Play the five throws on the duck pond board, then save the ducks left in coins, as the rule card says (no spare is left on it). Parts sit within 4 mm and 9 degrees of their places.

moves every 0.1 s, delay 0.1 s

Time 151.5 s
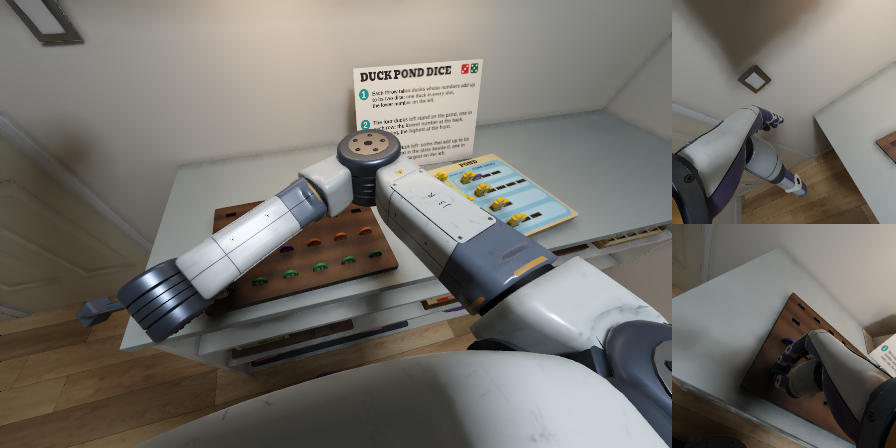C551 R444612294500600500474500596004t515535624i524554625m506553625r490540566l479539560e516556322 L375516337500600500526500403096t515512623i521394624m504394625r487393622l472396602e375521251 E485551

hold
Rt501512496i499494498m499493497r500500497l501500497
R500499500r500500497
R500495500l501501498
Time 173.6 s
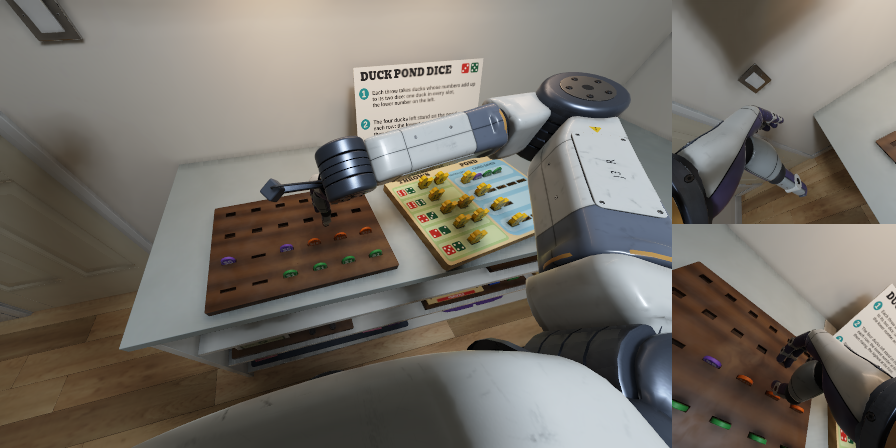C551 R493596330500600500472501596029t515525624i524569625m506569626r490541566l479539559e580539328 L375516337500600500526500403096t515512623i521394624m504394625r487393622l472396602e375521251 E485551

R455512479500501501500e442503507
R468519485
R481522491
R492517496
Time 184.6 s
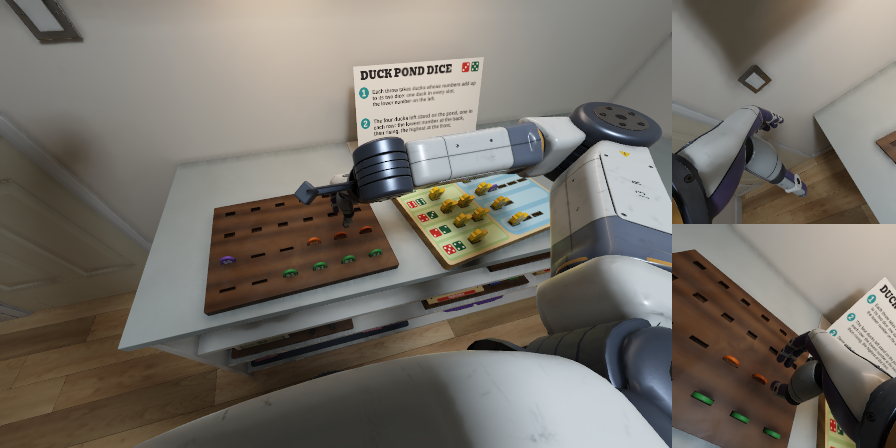C551 R504595328500600500469500595029t515524624i524569625m506569625r490541566l479539559e596546322 L375515337500600500526500403096t515512623i521394624m504394625r487393622l472396602e376520252 E485551

R456501459e429494522
R459502457e430496516
R462507459499501500500e432491509
R466512466e437483501
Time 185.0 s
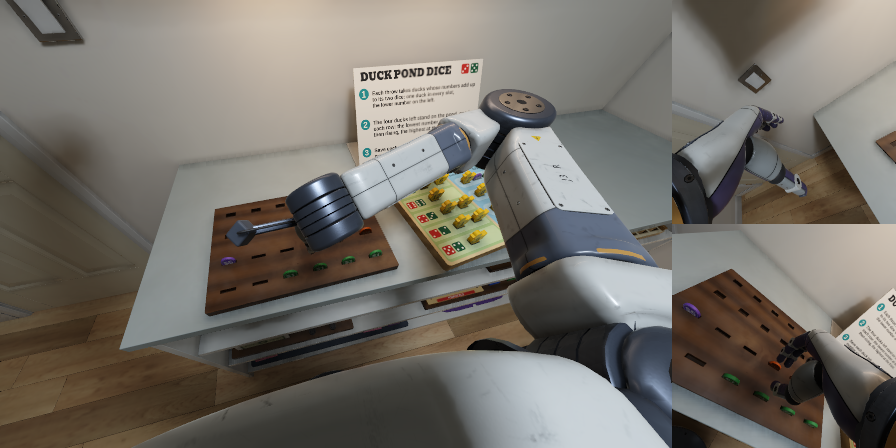C551 R487596312500600501471500596029t515524624i524569625m506569625r490541566l479539559e568546331 L375516337500600500526500403096t515512623i521394624m504394625r487393622l472396602e375521251 E485551

R474518477500501500500e453484499
R484521488500501500500e470496498
R493517496
R498510499499501500500
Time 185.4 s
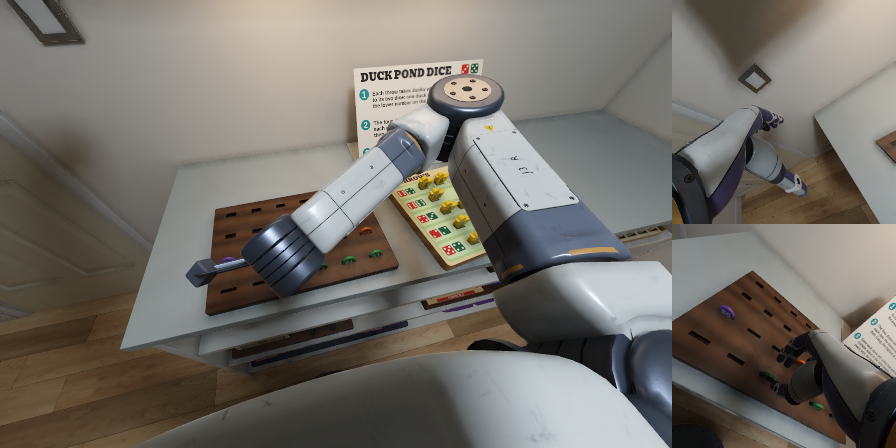C551 R477604303500600500473500596029t515524624i524569625m506569625r490541566l479539559e548541331 L375516337500600500526500403096t515512623i521394624m504394625r487393622l472396602e375521252 E485551

R500504500
R500501500500501500500
hold
hold
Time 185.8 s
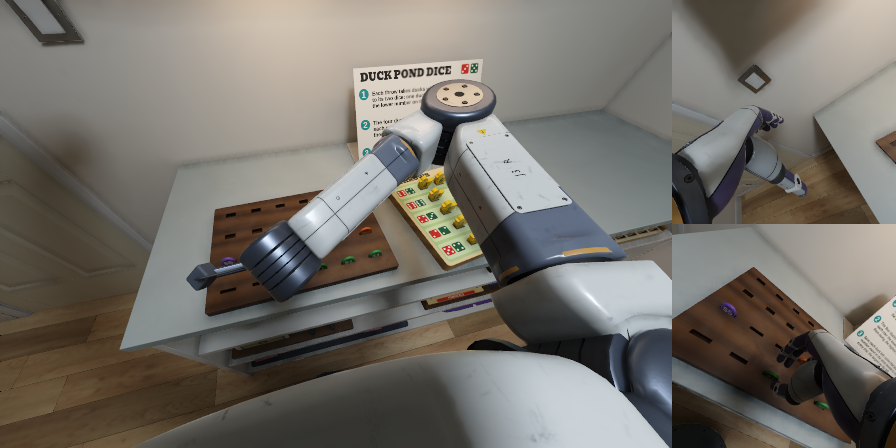C551 R477605303500600500474500597029t515524624i524569625m506569625r490541566l479539559e546543331 L375516337500600500526500403096t515512623i521394624m504394625r487393622l472396602e375521251 E485551

hold
R500506500t500505500i500496500m500495500
R500511500
R500514500t500505500i500496500m500495500
R500513500t500505500i500496500m500495500
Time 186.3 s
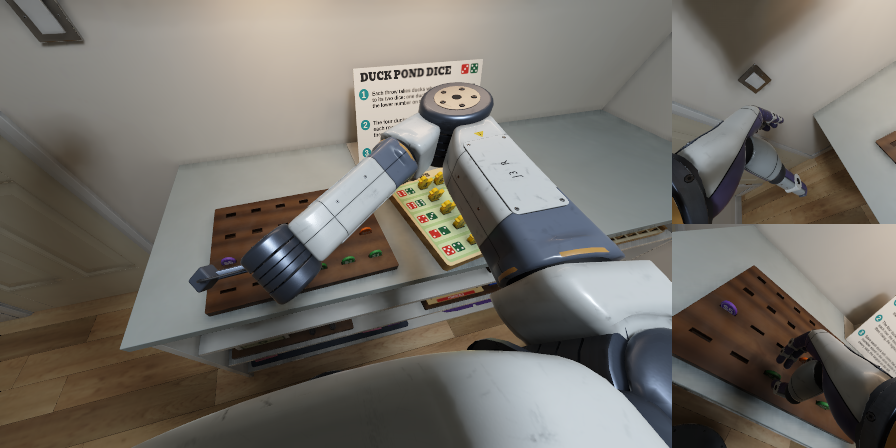C551 R477608303500600500474500597023t515527624i524566625m506565625r490541566l479539559e546544331 L375516337500600500526500403096t515512623i521394624m504394625r487393622l472396602e375521251 E485551

R500510500t500504500i500496500m500495500
R500506500t500504500i500496500m500495500
Rt500504500i500495500m500495500
R500501500t500504500i500495500m500495500
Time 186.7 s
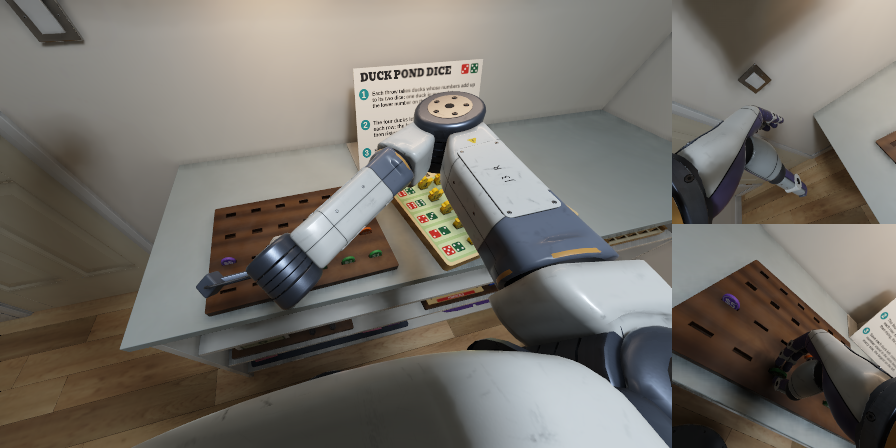C551 R477612303500600500474500597014t515532624i524562625m506560625r490541566l479539559e546547331 L375516337500600500526500403096t515512623i521394624m504394625r487393622l472396602e375521251 E485551

Rt500505500i500495500m500495500
Rt500505500i500495500m500495500
Rt500503500i500495500m500499500
Rt500500499i500495500
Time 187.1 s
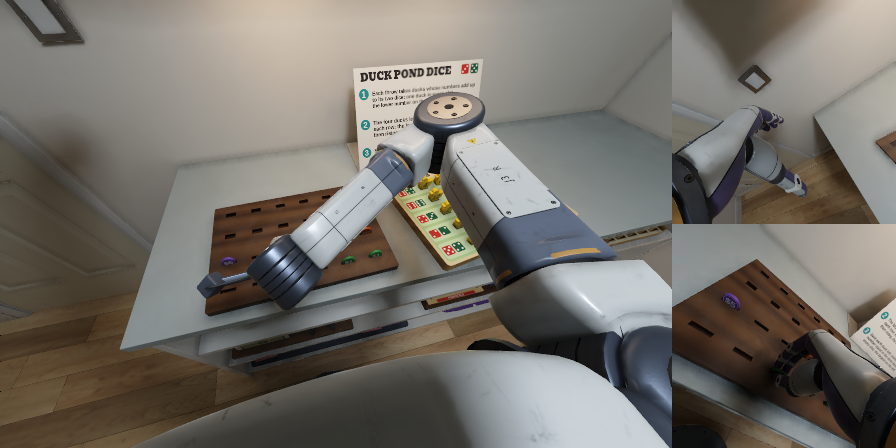C551 R477612303500600500474500597004t515536625i524556626m506555626r490541566l479539559e546547331 L375516337500600500526500403096t515512623i521394624m504394625r487393622l472396602e375521251 E485551

Rt500507498i499498499m500496498
Rt501513496i499497498m500493497r500500497l500500498
Rt502518494i498495497m500492496
Rt502516494r500500497l501500497
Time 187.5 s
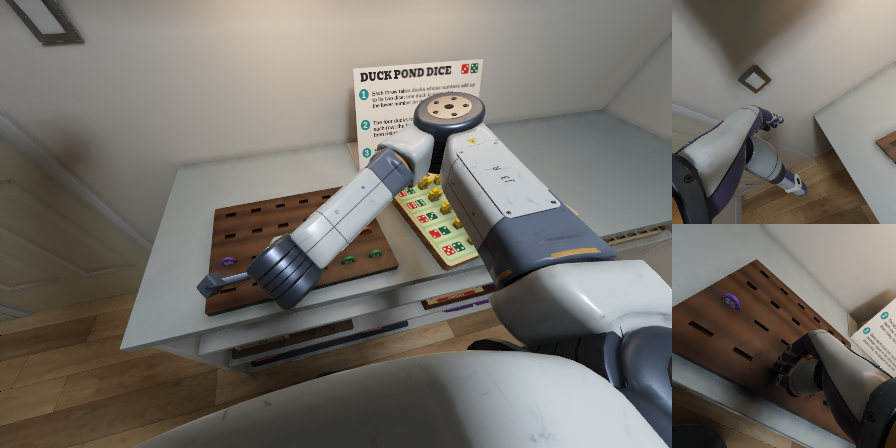C551 R477612303500600500474500597002t515537625i524555626m506554626r490541565l479539559e546547331 L375517337500600500526500403096t515512623i521394624m504394625r487393622l472396602e375521251 E485551

Rt501515495i498493497m499491496r500500497
R500499500t501514495r500500497l501501498
R500495500l500500498
R500489500r500500497l500500498
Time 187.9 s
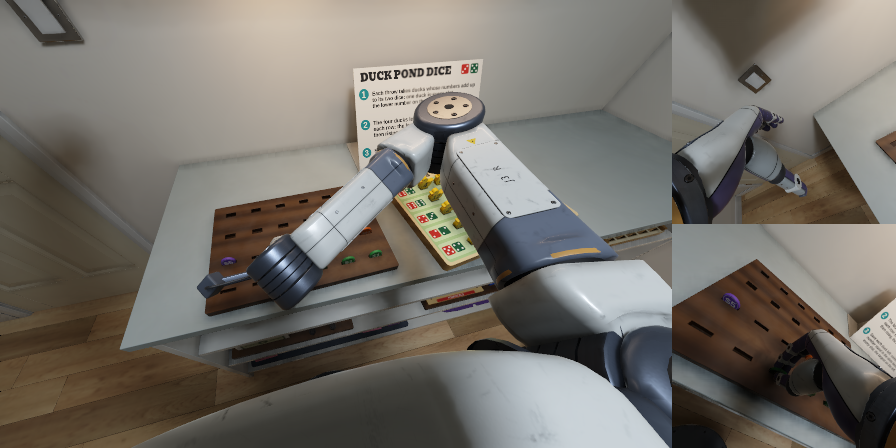C551 R477612303500600500474500597001t515538624i523555625m507554626r490540561l479540556e546547331 L375516337500600500526500403096t515512623i521394624m504394625r487393622l472396602e375521251 E485551

R500480500e502485499
R502471501r500501497l500501498
R512465509
R524465518500499500500
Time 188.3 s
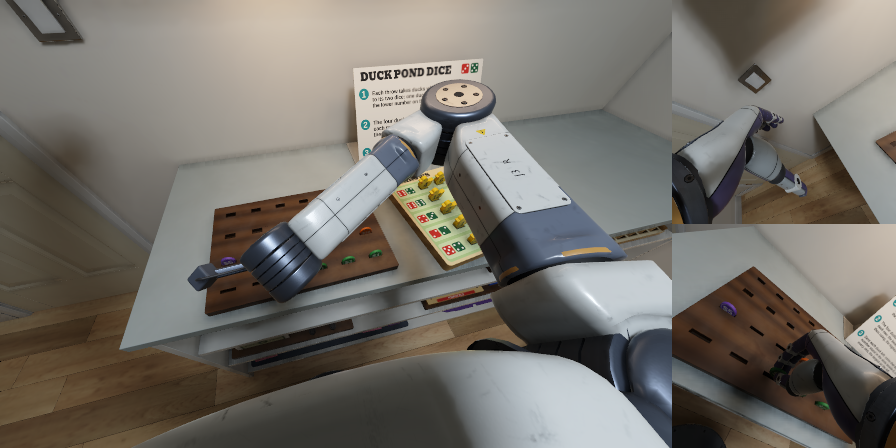C551 R477604303500600500474500597001t515538624i523555625m507554626r490540559l479540553e547542331 L375516337500600500526500403096t515512623i521394624m504394625r487393622l472396602e375521251 E485551

R532475531r499501498l500501498
R534488540
R537496543500499500500e568501489
R541499540r500502499e568502483
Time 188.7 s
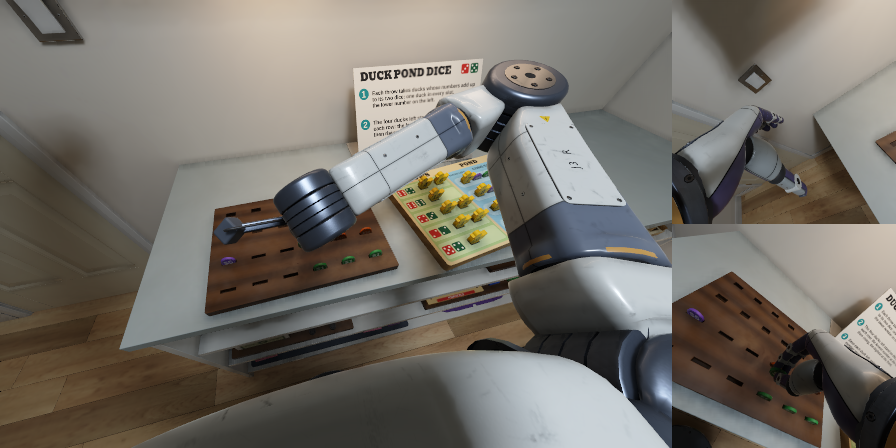C551 R488594315500600500473500596001t515538624i523555625m507554626r490542556l478541551e568537330 L375516337500600500526500403096t515512623i521394624m504394625r487393622l472396602e375521251 E485551

R545500536500499500500e566504477
R548500533500499500500
R551500529
R552500524500499500500
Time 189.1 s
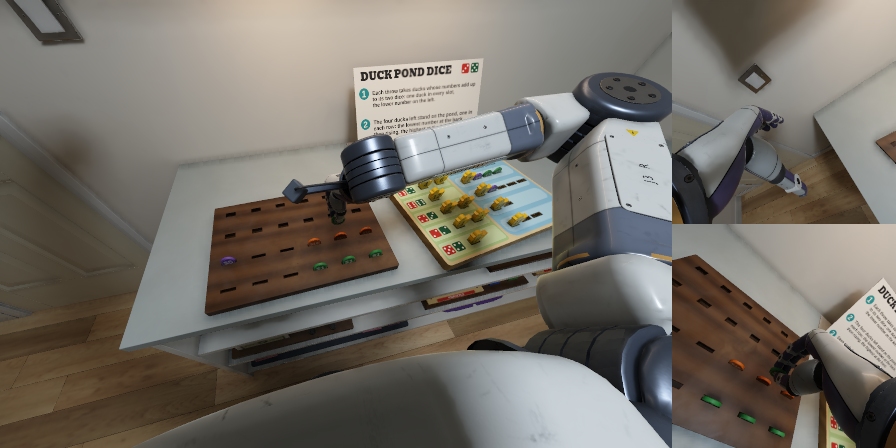C551 R506593330500600500471500596001t515538624i523555625m507554626r490543555l478542551e596538321 L375516337500600500526500403096t515512623i521394624m504394625r487393622l472396602e375521251 E485551

R555500520500499500500
R556500517501499500500
R557500512501499500500e547509447
R557500508
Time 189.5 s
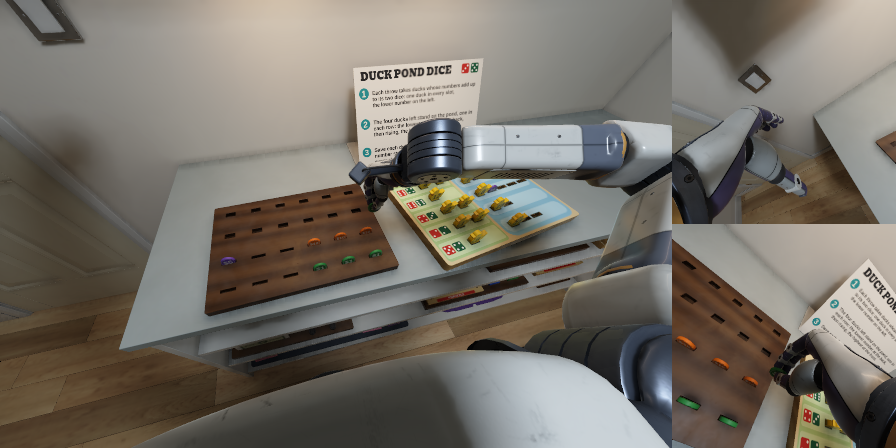C551 R528593339500600500470500595001t515538624i523555625m507554626r490543555l478542551e619544304 L375516337500600500526500403096t515512623i521394624m504394625r487393622l472396602e375521251 E485551

R558500506500499500500
R558500506
R557500511500499500500
R556500516
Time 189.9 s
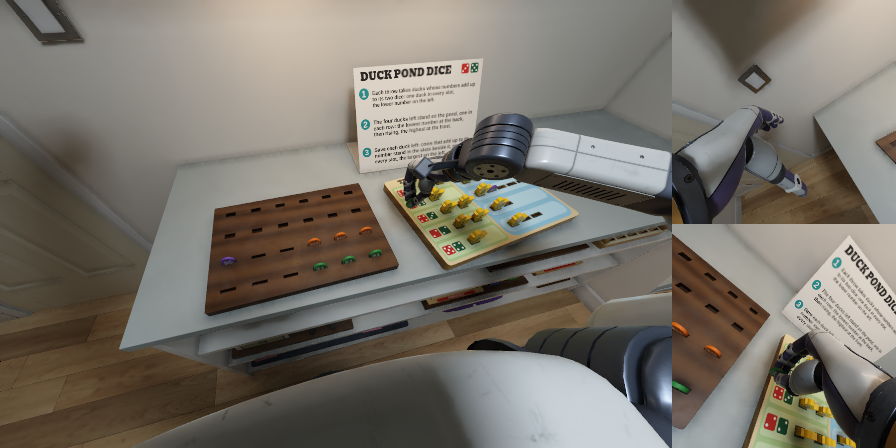C551 R551593342500600500469500595001t515538624i523555625m507554626r490543555l478542551e634548282 L375516337500600500526500403096t515512623i521394624m504394625r487393622l472396602e375521252 E485551

R554500521500499499500
R552500524500499499500
R552500525500499500500
R552501525500499500500
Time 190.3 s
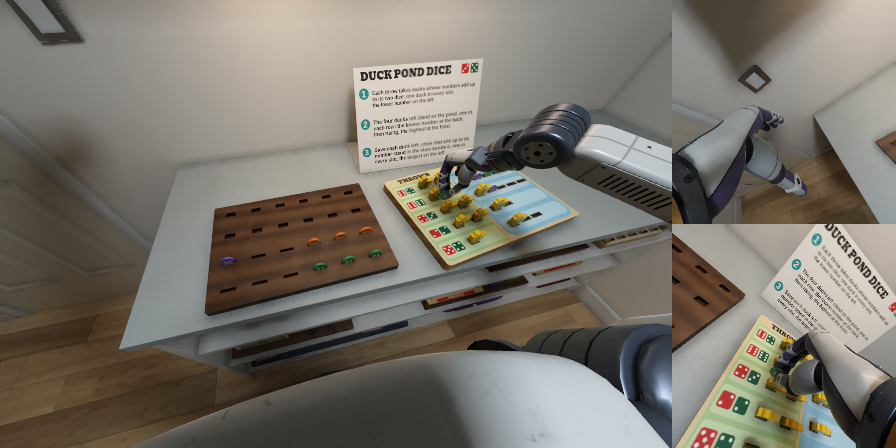C551 R573593350500600500467500594001t515538624i523555625m507554626r490543555l478542551e639552267 L375516337500600500526500403096t515512623i521394624m504394625r487393622l472396602e375521252 E485551

R552500525
R553500525500499499500
R553500524500499499500
R552500524
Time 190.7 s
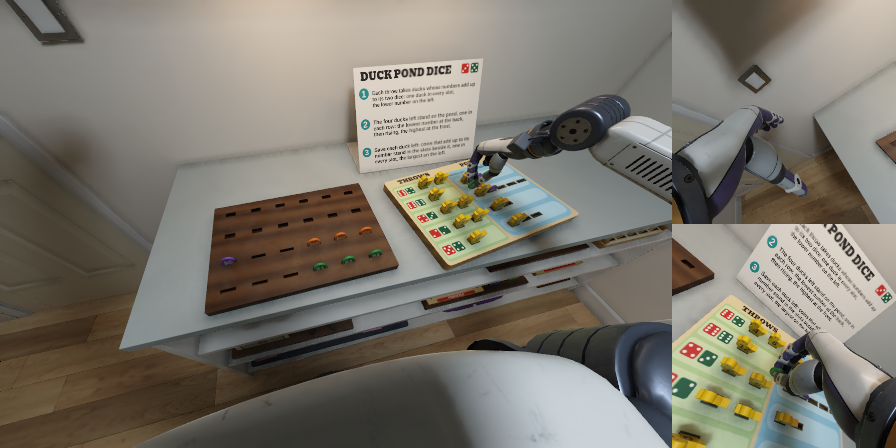C551 R595593361500600500466500594001t515538624i523555625m507554626r490543555l478542551e640552264 L375516337500600500526500403096t515512623i521394624m504394625r487393622l472396602e375521252 E485551

R552500525501499500500
R552502525
R546510522500498500500
R539518519
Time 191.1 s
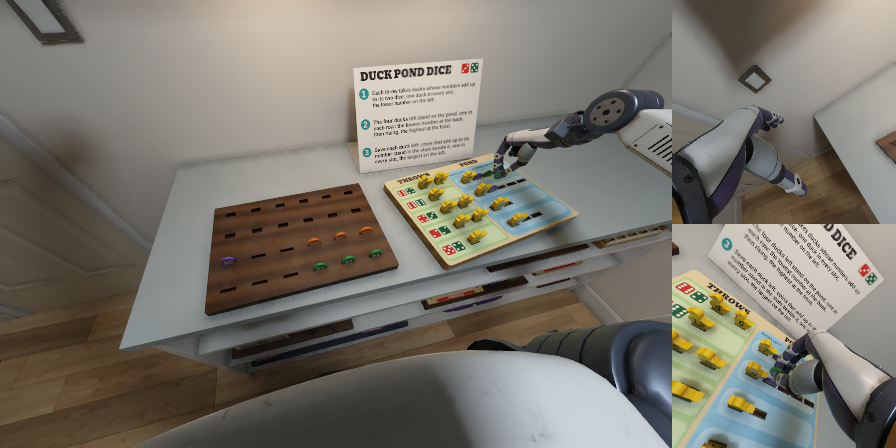C551 R616594371500600500465500594001t515538624i523555625m507554626r490543555l478542551e639551268 L375516337500600500526500403096t515512623i521394624m504394625r487393622l472396602e375521252 E485551

R524524512
R510525505
R502520500
R500511500501500499500
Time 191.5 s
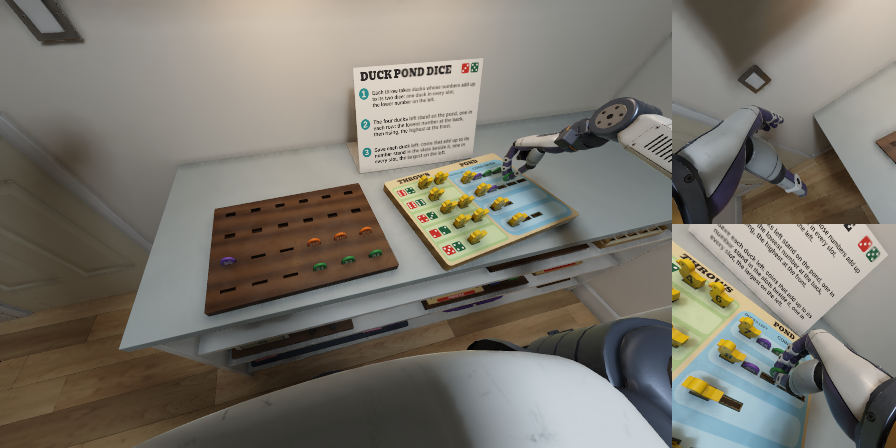C551 R627602376499600499463501593001t515538624i523555625m507554626r490543555l478542551e637551273 L375516337500600500526500403096t515512623i521394624m504394625r487393622l472396602e375521251 E485551

hold
hold
Rt500514495i500494498m499491495
hold
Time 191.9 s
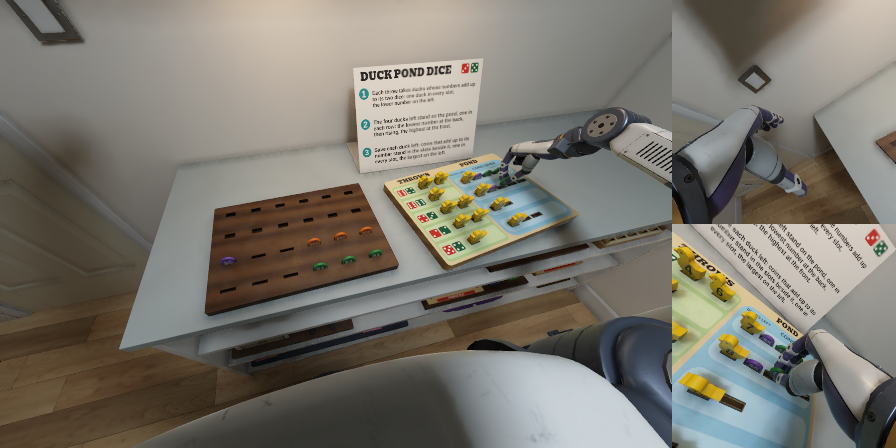C551 R627605376500600500463500593001t515538624i523555625m507554626r490543555l478542551e637551273 L375516337500600500526500403096t515512623i521394624m504394625r487393622l472396602e375521251 E485551

hold
R500501500500498500500
R500503500500495500500
R501504500500495500500
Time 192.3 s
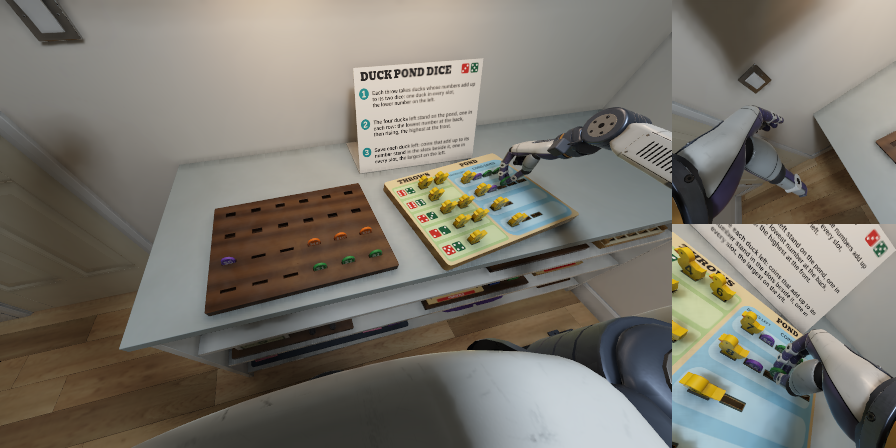C551 R627605376500600500463500593001t515538624i524555625m506553626r490543555l478542551e637551273 L375516337500600500526500403096t515512623i521394624m504394625r487393622l472396602e375521251 E485551

R500505500500497500500
R500506500
R500507500
R500507500
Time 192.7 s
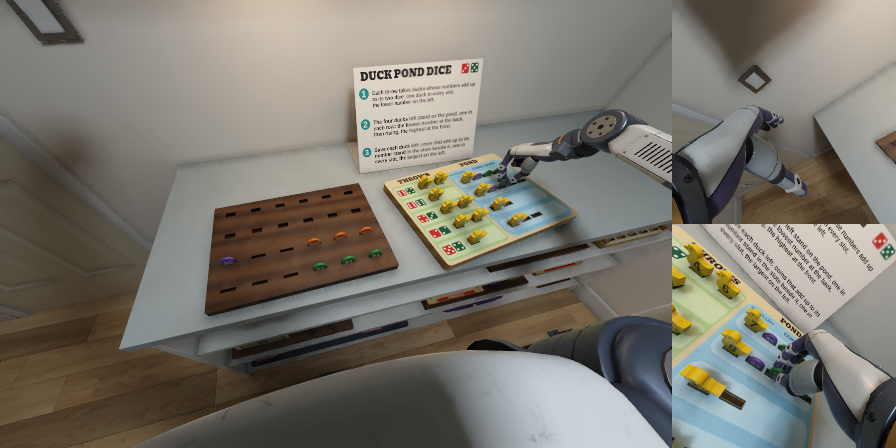C551 R627607376500600500458500591001t515538624i524555625m506553626r490543555l478542551e637551274 L375516337500600500526500403096t515512623i521394624m504394625r487393622l472396602e375521251 E485551

R500506500
R500506500
R500504500
R500502500
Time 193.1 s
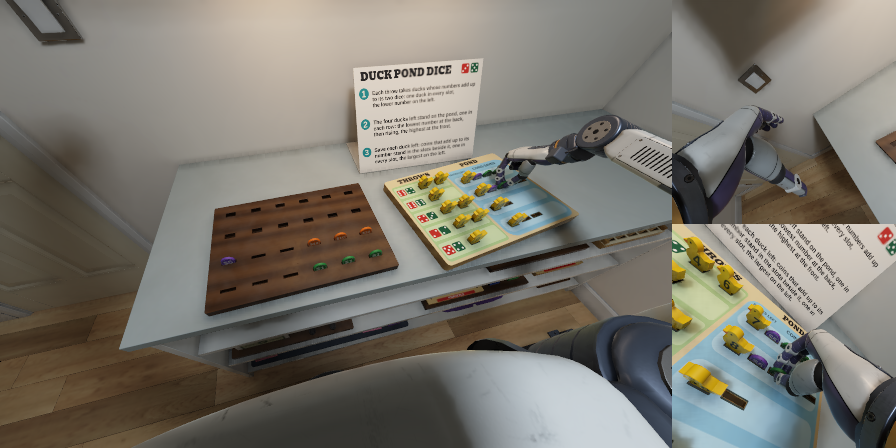C551 R627610376500600500458500591001t515538624i524555625m506553626r490543555l478542551e637551275 L375516337500600500526500403096t515512623i521394624m504394625r487393622l472396602e375521251 E485551

hold
hold
Rt501509497i499496499m499494497
R500500500t500502500i500499500m500499500
R500499500t500499500i500502500m500502500
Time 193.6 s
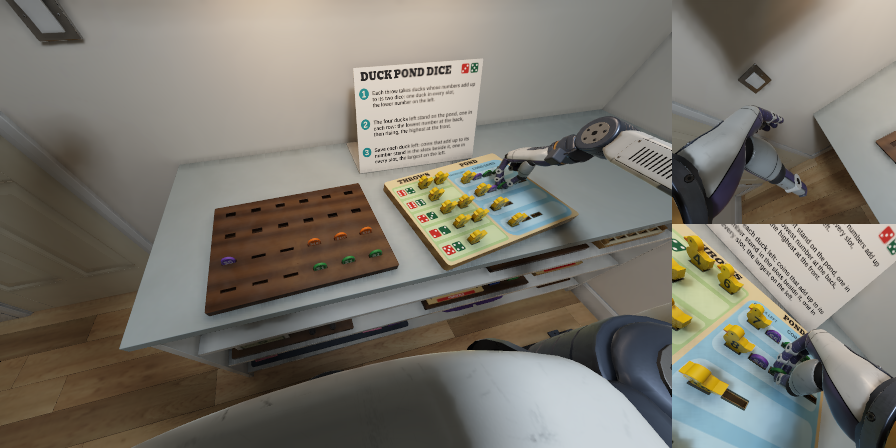C551 R627610376500600500458500591001t515538624i524555625m506553626r490543555l478542551e637551275 L375516337500600500526500403096t515512623i521394624m504394625r487393622l472396602e375521252 E485551

R501498500t500497500i500504500m500504500
R501493500t500494499i500507500m500508499r500499501l500500501
R500486500t500486499i500513500m500515499r500498504l500499504
R499475500t500489500i499510500m500512500l500499503
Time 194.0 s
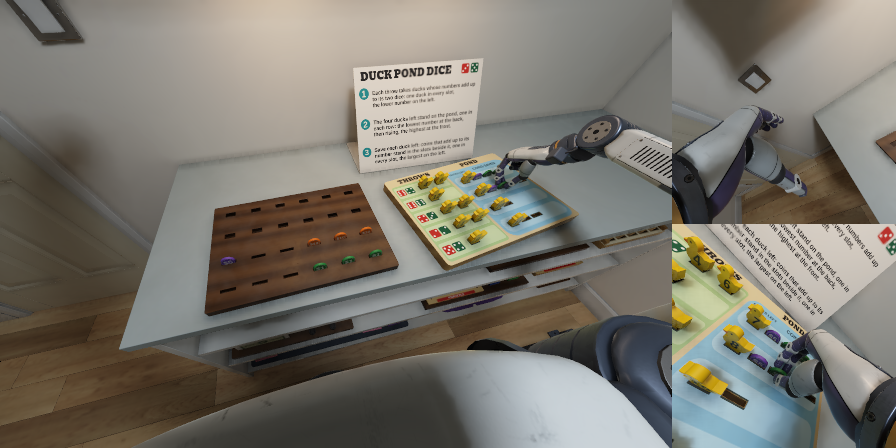C551 R627609376500600500458500591008t515535625i524559626m506557625r490543556l478542551e637551274 L375516337500600500526500403096t515512623i521394624m504394625r487393622l472396602e375521251 E485551

R500468500t500494500m500507500r500498506l501498505
R500469500r500500504l500500503
R500476500r500500503l500500503
R500486500r500500502l500500502
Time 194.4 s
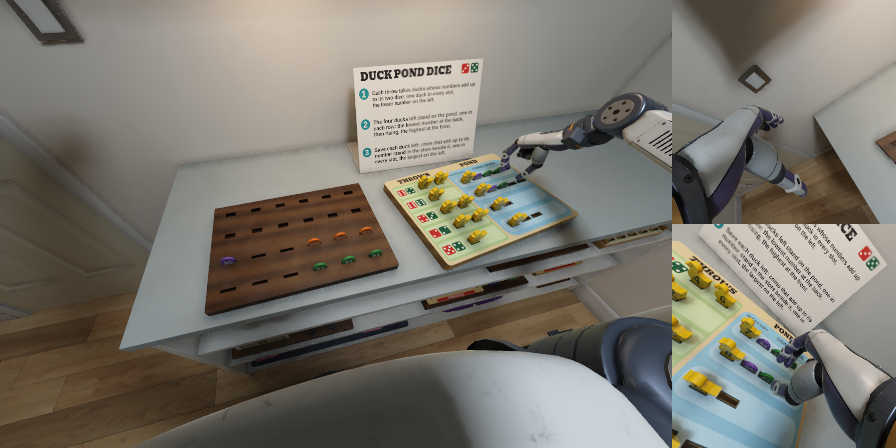C551 R627598376500600500458500591029t515525624i524569626m506569625r490541562l478540556e637551274 L375516337500600500526500403096t515512623i521394624m504394625r487393622l472396602e375521252 E485551

Rr500500502
Rr500500502
Rr500500502l501500501
hold
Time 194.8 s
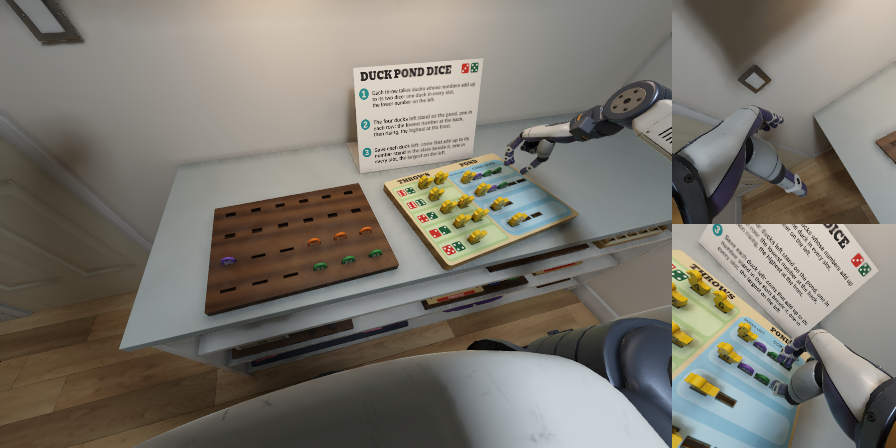C551 R627594376500600500458500591029t515525624i524569626m506569625r490541565l478540558e637550274 L375516337500600500526500403096t515512623i521394624m504394625r487393622l472396602e375521251 E485551

Rr500499501 B500497500
Rl500499501 B499487500
B499472500
B500458500
B499448500
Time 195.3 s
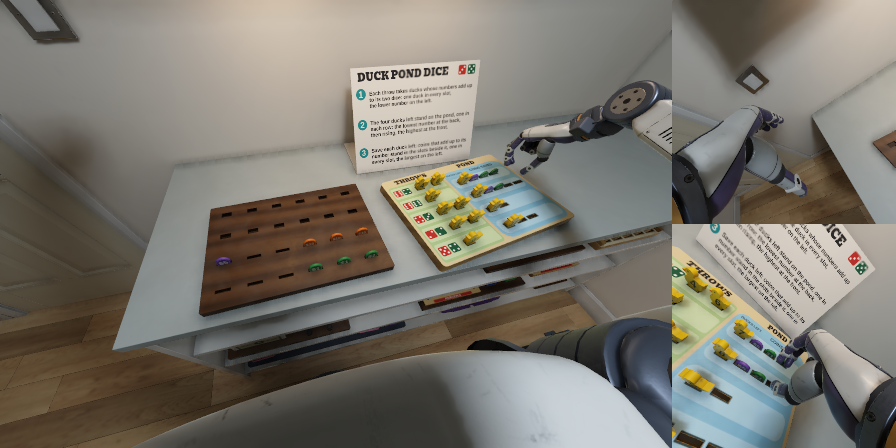C551 R628593376501600500458500591029t515525624i524569626m506569625r490540566l479539559e639550274 L375517337501600500526500403096t515512623i521394624m504394625r487393622l472396602e377521252 E485551

B498442500
B499441500
B499442500
R499500501 B499448500
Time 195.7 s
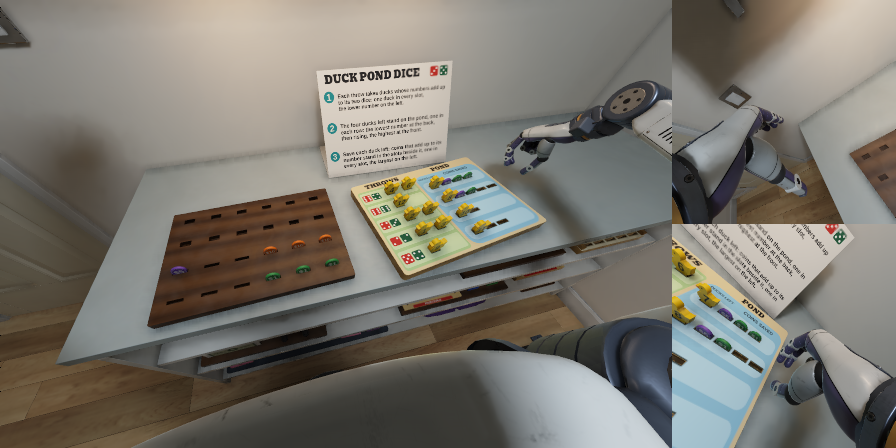C551 R627594376500600500458500591029t515525624i524569626m506569625r490540566l478539559e637550274 L375516337500600500526500403096t515512623i521394624m504394625r487393622l472396602e375521252 E485551

B499456499
B499469499
B500484500
hold
